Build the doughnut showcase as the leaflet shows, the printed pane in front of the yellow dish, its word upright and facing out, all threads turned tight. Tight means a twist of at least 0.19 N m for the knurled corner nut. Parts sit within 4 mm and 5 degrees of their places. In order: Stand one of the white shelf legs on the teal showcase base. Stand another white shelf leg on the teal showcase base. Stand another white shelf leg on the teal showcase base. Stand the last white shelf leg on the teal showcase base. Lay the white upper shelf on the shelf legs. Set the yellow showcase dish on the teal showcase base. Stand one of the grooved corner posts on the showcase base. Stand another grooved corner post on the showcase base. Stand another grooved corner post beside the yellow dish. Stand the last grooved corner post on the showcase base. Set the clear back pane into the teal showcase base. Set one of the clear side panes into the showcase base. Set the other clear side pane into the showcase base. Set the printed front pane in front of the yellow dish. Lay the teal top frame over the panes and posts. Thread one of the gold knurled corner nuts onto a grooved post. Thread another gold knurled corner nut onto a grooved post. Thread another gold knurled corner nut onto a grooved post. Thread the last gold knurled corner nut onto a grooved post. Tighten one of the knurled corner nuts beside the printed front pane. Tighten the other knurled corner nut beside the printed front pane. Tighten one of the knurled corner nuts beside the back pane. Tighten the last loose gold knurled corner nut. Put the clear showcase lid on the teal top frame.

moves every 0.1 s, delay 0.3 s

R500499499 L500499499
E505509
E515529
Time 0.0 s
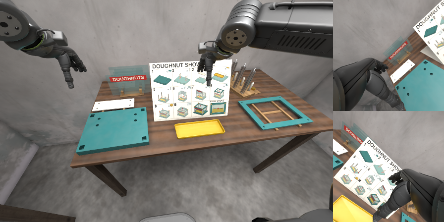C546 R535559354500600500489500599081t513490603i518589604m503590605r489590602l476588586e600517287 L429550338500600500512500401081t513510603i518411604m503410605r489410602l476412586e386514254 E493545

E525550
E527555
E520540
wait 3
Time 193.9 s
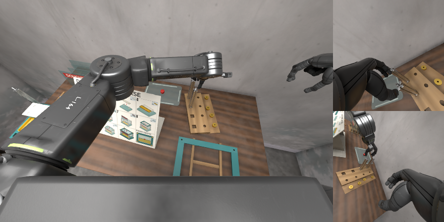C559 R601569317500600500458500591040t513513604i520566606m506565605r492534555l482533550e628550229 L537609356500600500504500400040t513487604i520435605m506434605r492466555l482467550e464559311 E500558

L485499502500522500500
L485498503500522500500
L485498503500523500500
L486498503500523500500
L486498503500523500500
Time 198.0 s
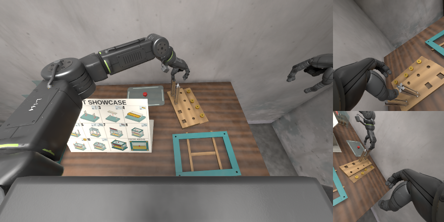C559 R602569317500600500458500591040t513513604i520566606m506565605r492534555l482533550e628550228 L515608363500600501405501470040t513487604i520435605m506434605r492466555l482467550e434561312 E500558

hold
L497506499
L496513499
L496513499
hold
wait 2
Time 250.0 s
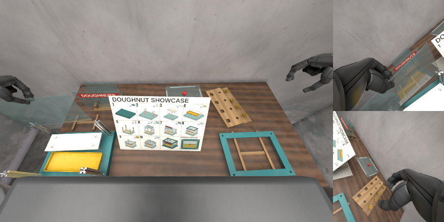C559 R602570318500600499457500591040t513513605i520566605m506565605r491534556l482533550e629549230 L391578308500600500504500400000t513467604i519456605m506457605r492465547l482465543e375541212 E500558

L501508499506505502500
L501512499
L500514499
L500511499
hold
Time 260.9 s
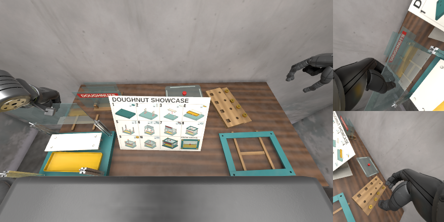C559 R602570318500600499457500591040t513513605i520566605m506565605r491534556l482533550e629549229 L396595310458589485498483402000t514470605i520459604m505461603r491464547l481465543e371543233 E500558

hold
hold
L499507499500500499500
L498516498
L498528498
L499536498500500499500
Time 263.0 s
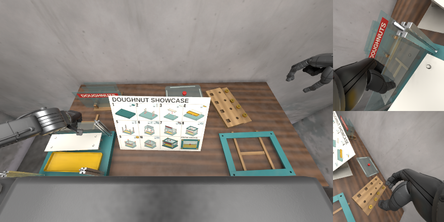C559 R602570318500600499457500591040t513513605i520566605m506565605r491534556l482533550e629549229 L396630310460590485498483402000t514470605i520459604m505461603r491464547l481465543e370551241 E500558

Lt500501500i500499500m500499500
Li500498500
Lt500501499i500498500m500498500
Lt500502500i500498500m500498500
Lt499505499i501494500m499492500r500501501l500501501
Lt499507500i501489501m500487501r500500503
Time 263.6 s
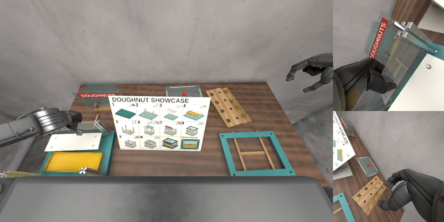C559 R602570318500600499457500591040t513513605i520566605m506565605r491534556l482533550e629549229 L396630310460590485498483402001t514472605i520458604m505459603r491464547l481465543e370551241 E500558

Lt499504500i500489502m500488502r500500504l500501502
Lt499502500i500492501m500492502r500501503l501502503
Lm500496501r501502504l501501504
hold
Lr500501504l500500502
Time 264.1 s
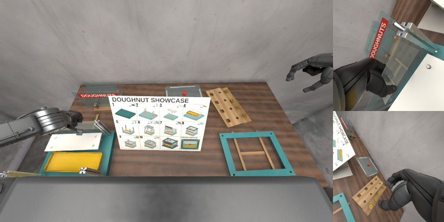C559 R602570318500600499458500591040t513513605i520566605m506565605r491534556l482533550e629549229 L396630310460590485498483402018t513478605i520448605m505448604r491464550l481466544e370551241 E500558

Lr500500502
L500498499l500500501
L500491499r500500501
L500483499l501500501
L499475499
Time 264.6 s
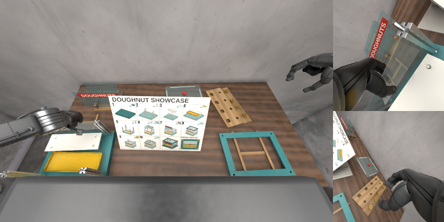C559 R602570318500600499457500591040t513513605i520566605m506565605r491534556l482533550e629549229 L396630310460590485498483402022t513478605i520444605m505444605r492466555l482467549e370551241 E500558

L499469499
L500461503501500499500
L501455510501499497500
L503460527502499494500
L505469544503498491500
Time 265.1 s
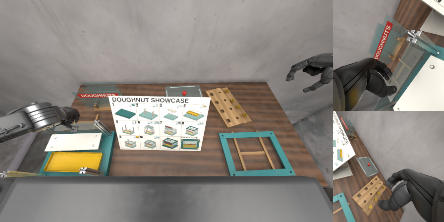C559 R602570318500600499457500591040t513513605i520566605m506565605r491534556l482533550e629549229 L396622310460590485498483402022t513478605i520444605m505444605r492466556l482467550e370548239 E500558

L507480557504498489500
L508488564504498489500
L508494566505498489500
L509497566505498489500e511520548
L509501565506498489500
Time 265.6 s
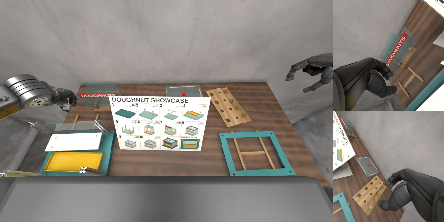C559 R602570318500600499458500591040t513513605i520566605m506565605r491534556l482533550e629549230 L398608325470594487499486401022t513478605i520444605m505444605r492466556l482467550e370549243 E500558

L509503565506498489500
L508508565506498489500
L508512564506498490500
L507519561507498490500
L507525554506498491500
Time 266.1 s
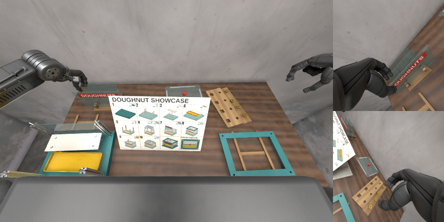C559 R602570318500600499458500591040t513513605i520566605m506565605r491534556l482533550e629549229 L402608352486599492500492400022t513478605i520444605m505444605r492466556l482467550e375558262 E500558

L504529537505498493500
L502529520
L500521506
L499512500502499500500
hold
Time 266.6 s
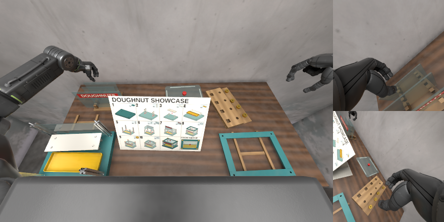C559 R602570318500600499458500591040t513513605i520566605m506565605r491534556l482533550e629549229 L405617374499600498501498400022t513478605i520444605m505444605r492466556l482467550e385566278 E500558

hold
hold
L500500499
Lt500498500i500501500m500501500
Lt500493499i499502500m500503499r500500499
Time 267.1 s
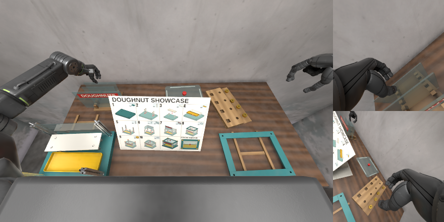C559 R602570318500600499457500591040t513513605i520566605m506565605r491534556l482533550e629549229 L405621375500600500503500400022t513478605i520444605m505444605r492466556l482467550e386568280 E500558

Lt500497500i500501500m500502500r500500499
Lt500496499i500501500m500502499
Lt501490497i499505499m500505498r500500498l500500499
Lt500499500i499500500m500501500r500500501l500500501
L500503499t501493498i499503499m500503499r500500499l500500499
L500511499t499506502i501499501m500498502r500500501l500500501
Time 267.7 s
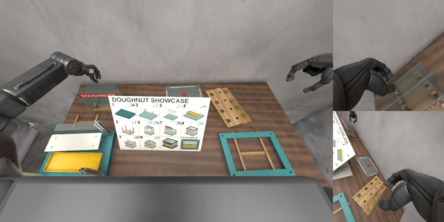C559 R602570318500600499457500591040t513513605i520566605m506565605r491534556l482533550e629549229 L405621375500600500503500400015t513473604i520446605m505446605r492466555l482467550e386568279 E500558

L500517499500501500500
L500520499m500498501
L499516499
hold
hold
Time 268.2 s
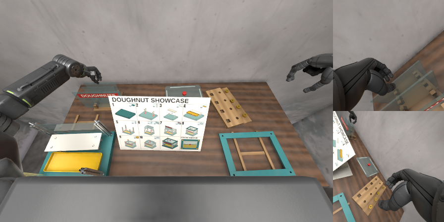C559 R602570318500600499457500591040t513513605i520566605m506565605r491534556l482533550e629549229 L405625375500600500502500400014t513473604i520447605m505447605r492467555l482467550e387570280 E500558

L500500499
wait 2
Lt500494500i500506500m500505500
hold
Lt500494500i500506500m500505500
Lt500494500i500506500m500505500
